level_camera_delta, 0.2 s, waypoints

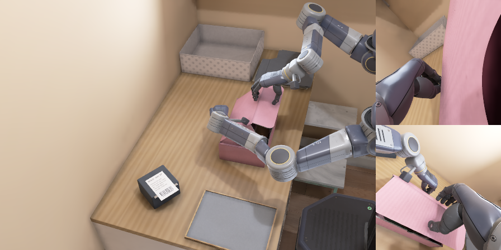R 211 979 1147, -14 99 5, -93 -15 33, 55, tips 15 12 124, 21 82 126, 4 82 125, -12 82 122, -28 84 109. L 50 1134 1195, 2 95 30, -9 30 -95, 0, tips 15 -42 124, 21 -51 126, 4 -50 125, -12 -51 122, -28 -53 109. Base. Camera 2009, -6 69 72, 100 9 0

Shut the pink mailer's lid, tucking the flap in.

R505508498506500518501t499500500i500500500m500500500r500500500l500500500 L500500500500500500500t501496499i499503499m500501500r500500500l500500500 B500500500
